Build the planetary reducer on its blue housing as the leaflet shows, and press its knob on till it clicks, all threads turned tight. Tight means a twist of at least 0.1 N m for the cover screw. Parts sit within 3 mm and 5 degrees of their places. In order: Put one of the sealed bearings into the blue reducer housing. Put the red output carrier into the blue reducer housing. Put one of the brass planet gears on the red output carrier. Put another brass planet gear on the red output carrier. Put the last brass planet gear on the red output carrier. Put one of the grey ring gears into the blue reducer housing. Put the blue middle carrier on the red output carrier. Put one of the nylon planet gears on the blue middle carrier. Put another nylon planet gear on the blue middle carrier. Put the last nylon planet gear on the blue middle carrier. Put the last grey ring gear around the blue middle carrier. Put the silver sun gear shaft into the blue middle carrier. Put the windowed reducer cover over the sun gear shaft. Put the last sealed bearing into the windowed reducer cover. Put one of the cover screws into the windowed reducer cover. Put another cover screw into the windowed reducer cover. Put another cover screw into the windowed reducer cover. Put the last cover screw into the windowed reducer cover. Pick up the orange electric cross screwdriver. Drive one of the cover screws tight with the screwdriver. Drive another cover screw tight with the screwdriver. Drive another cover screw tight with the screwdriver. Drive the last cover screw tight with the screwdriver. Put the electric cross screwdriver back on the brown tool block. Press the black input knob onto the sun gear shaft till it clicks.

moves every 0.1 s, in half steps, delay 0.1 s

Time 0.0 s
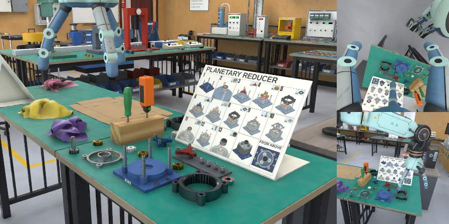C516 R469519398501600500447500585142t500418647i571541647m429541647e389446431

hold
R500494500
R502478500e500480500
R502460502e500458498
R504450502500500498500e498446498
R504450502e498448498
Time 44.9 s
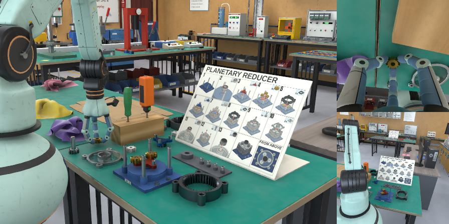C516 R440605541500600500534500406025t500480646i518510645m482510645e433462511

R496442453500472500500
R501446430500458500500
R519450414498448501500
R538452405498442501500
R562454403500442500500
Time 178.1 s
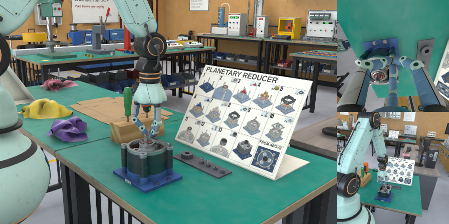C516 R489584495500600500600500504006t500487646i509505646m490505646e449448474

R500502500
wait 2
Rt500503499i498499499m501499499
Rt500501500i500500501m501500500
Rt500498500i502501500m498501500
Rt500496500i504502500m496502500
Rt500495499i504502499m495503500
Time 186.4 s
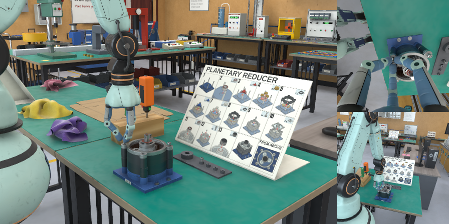C516 R471583480500600500600500504006t500490646i510506646m490506647e440440467

hold
R500504500
R500508500
R500510500
R500508500
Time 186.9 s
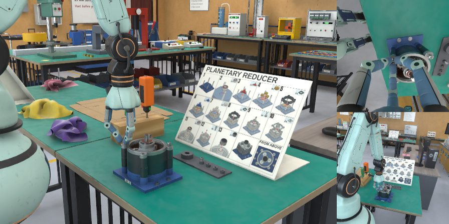C516 R471584480500600500600500504006t500490646i510506646m490506647e441441467

R500506500
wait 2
Rt500502499i495498497m505498497
Rt500501500i498499499m502499499
Rt500499500i501501500m499501500
Rt500497500i503502500m497502500
Rt500495500i504502500m495503500
Rt500494500i505503500m494504500
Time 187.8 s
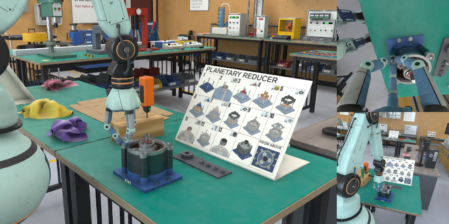C516 R471585480500600500600500504009t500488647i512507647m489506646e442441468

Ri503502500m494503500
hold
Rm499500501
R500500500i501501501
hold
Rm501500500
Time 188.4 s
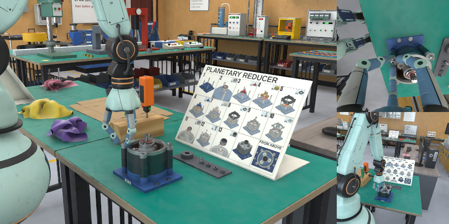C516 R471585480500600500600500504021t500482647i516509646m483509646e442441468

hold
R500500500
R500492500
R500480500t500499500
R504462501
R515448504m499500500
R540450513
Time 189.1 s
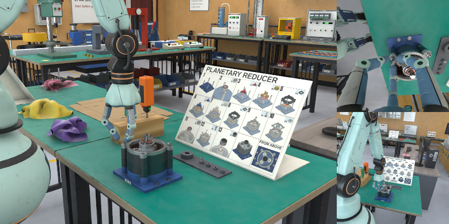C516 R472580480500600500600500504021t500481647i516509647m484509647e438439466

R565460522
R591476531
R608492536
R615510535
R611526534
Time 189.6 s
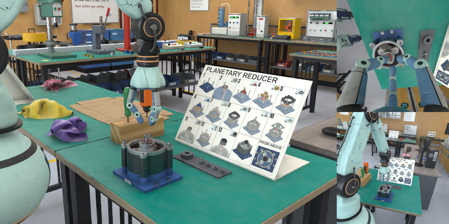C516 R491571487500600500600500504022t500481647i516509647m483509647e442440466

R609544534
R601558532
R588570526
R575576522
R554574517
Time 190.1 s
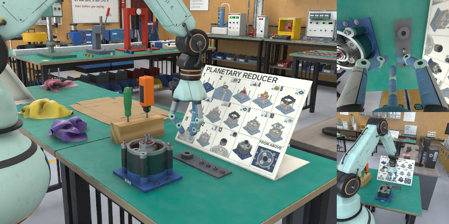C516 R519583495499600500600501504022t500481647i516509647m483509647e463459473

R534566513
R515546506
R504530501
R500514500
hold
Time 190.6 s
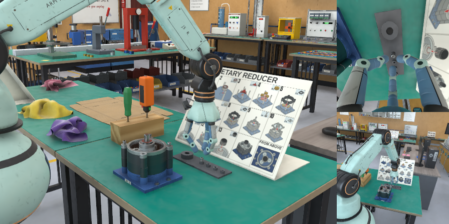C516 R528598497499600500600501504022t500481647i516509647m483509647e472473476

hold
hold
hold
R499512502500498500500
R499522502
R501526502
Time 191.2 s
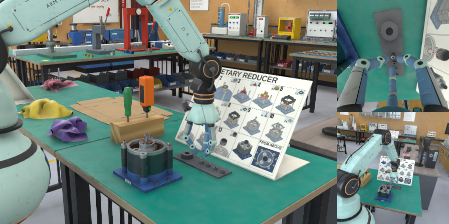C516 R528600497500600500600500505022t500481647i516509647m483509647e472474476

R501524502
R500516500
hold
hold
R498500499t500505500i495497500m505498500
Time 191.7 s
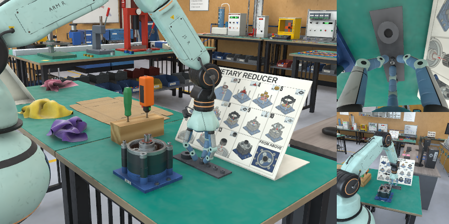C516 R528605498500600500600500505022t500481647i516509647m483509647e474477477

hold
Rt500505500i495497500m505497500
Rt500505500i494497499m505497500
Rt500505500i494497500m505497500
Rt500505500m505497500
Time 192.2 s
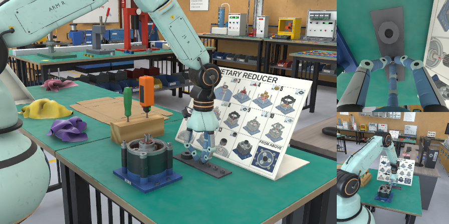C516 R528605498500600500600500505009t500487647i510506647m489507647e474477477

Rt500502499i496498498m504498498
Rt500504497i493496495m507496495
hold
Ri494496496
Rm506497497
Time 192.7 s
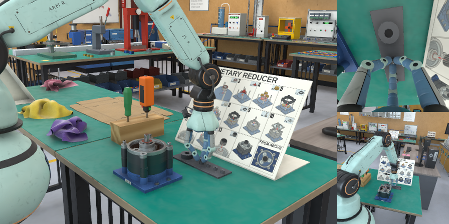C516 R528605498500600500600500505006t500488646i509505647m490506647e474477477

hold
hold
R500490500
R500478500
R499460498
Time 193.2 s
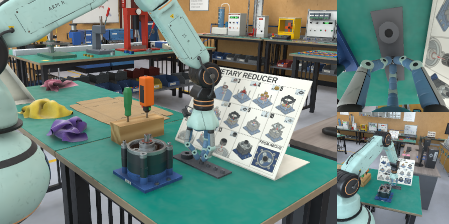C516 R528603498500600500600500505006t500488646i509505647m490506647e474476477

R493442494
R479424484
R463412469
R444418454
R431430440i494498497m505496497
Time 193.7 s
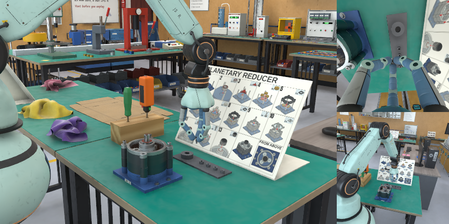C516 R522584493501600500600499505006t500488646i509505647m490506647e465462473

R421446431
R416460427
R413470424
R412478426
R421492433499502502500
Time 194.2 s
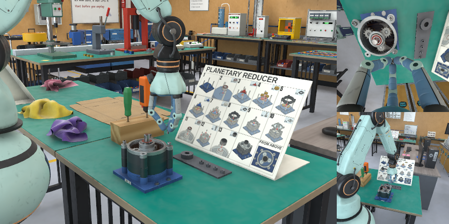C516 R499572474501600501600499505006t500488646i509506647m490506647e448443462

R434506445
R456524463
R474534481
R488534491i495496497m506497497
R497526497
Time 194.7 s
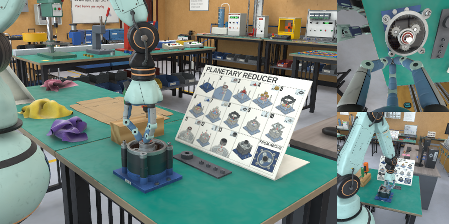C516 R486576464500600501600500504006t500488646i509506647m490505647e442439457

R500514500
hold
hold
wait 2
R500506500
R500512500
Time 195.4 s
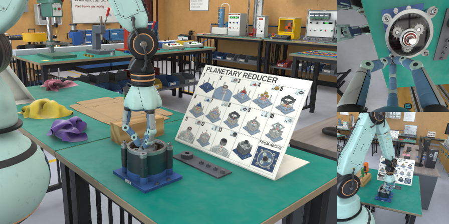C516 R486580463500600500600500504006t500488646i509505647m490506647e445441457

R500514500
R500514500
hold
hold
hold
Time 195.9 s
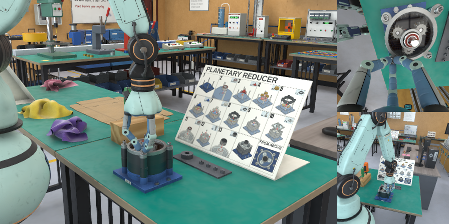C516 R486583463500600500600500504006t500488646i509505647m490506647e448442458

R500504500
R500508500
R500510500
R500510500
hold
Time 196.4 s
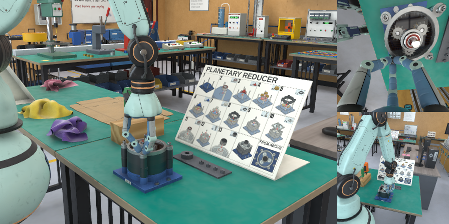C516 R486584463500600500600500504006t500488646i509505647m490506647e449443458

hold
hold
Rt500502499i497499498m503498498
Rt500499500i499500500m501500500
Rt500498500i502501500m498501500
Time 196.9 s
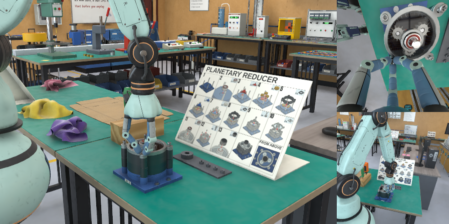C516 R486585463500600500600500504007t500488646i509505646m490506647e449443458

Rt500496500i504502500m496502500
Rt500494500i507504500m494503500
Rt500496500i507505500
Ri507505500m498502500
hold
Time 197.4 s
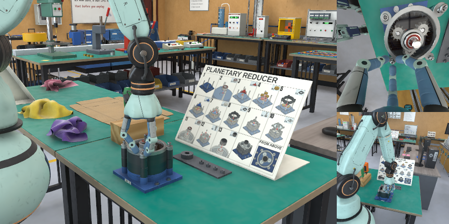C516 R486585463500600500600500504020t500482647i515509646m484509647e449443458

Ri501501501
Ri499499501
Ri498499500
Ri498499500
hold
R500494500
R500486500
R499470502t500488500i510506500m490506500
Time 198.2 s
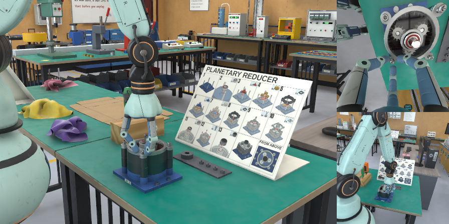C516 R486584464500600500600500504021t500482647i516510647m484510647e449443458

R500454508t500476500i520512500m479511500
R501442527499504502500t500478500i519511500m480511500
R500436554499508502500
R499434579500512500500
R499438595500516500500
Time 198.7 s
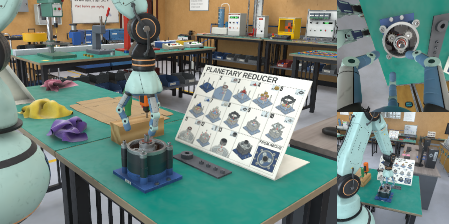C516 R486569472500600500600500500067t500458647i536521647m464521647e438437458

R499442601500522500500
R498444605500528500500
R500448608500538500500
R497454611502548501500
R496462615502550501500
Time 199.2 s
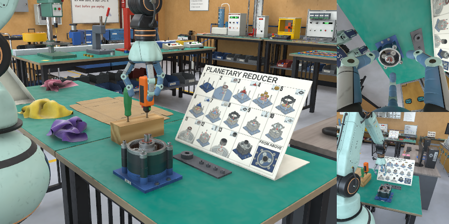C516 R486554500500600499596500473069t500457647i537521647m463521647e430435465

R495470617502544501500
R495476617502538501500
R493476616502536501500
R493478616502534501500
R492482620501532498500
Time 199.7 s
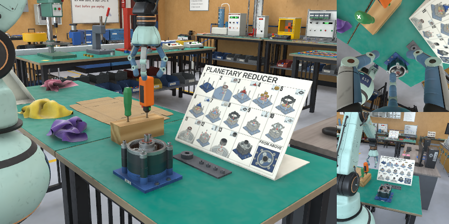C516 R484545532500600500579500438069t500457647i537521647m463521647e432439477

R493488616501528498500
R494492612502528501500
R495500594502524501500
R496510576502518499500
R496516553502512499500
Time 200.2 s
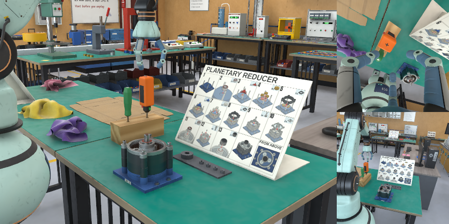C516 R483543561500600499561499421069t500457647i537521647m463521647e435450494

R496518528502506501500
R499514510
R501506502
hold
hold
hold
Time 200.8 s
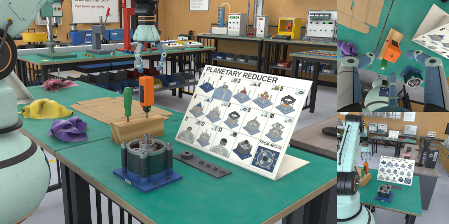C516 R483547567500600500557500418069t500457647i537521647m463521647e437455499

hold
R500508500500502500500
R498518501500504500500
R498536501500504500500
R498550501
R498560501
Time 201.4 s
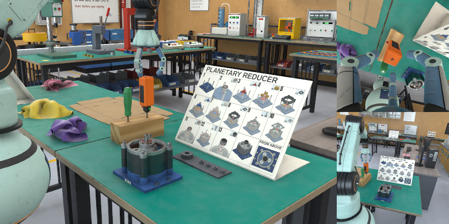C516 R482552567500600500555500417069t500457647i537521647m463521647e437457500

R498566501
R500568500
R500568500
R500564500
R500556500
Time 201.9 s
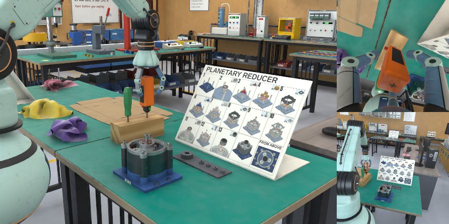C516 R482570567500600500555500417069t500457647i537521647m463521647e440463505

R500540500
R500526500
hold
hold
Rt500506500i495497500m505497500
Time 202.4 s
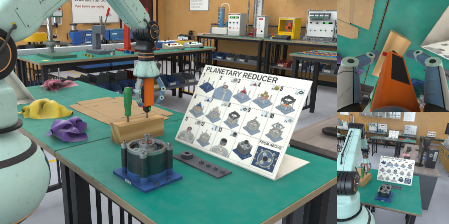C516 R482578567500600500555500417069t500457647i537521647m463521647e442467507

R500502500t500512500i489494500m511494500
Rt500512500i489494500m511494500
Rt500512500i489493500m511494500
Rt500502499i496497498m503498498
Rt500509496i485491493m513492494
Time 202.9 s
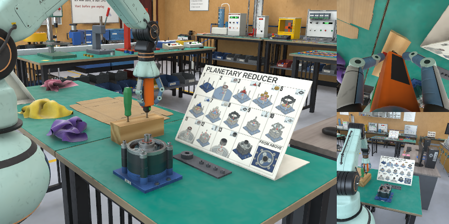C516 R482578567500600500555500417045t500472647i528516648m473515647e442467507

R498502499t500518491i472484485m526485486
Rt500525487i464480477m534481478
Rm533482479
hold
Rt500522489
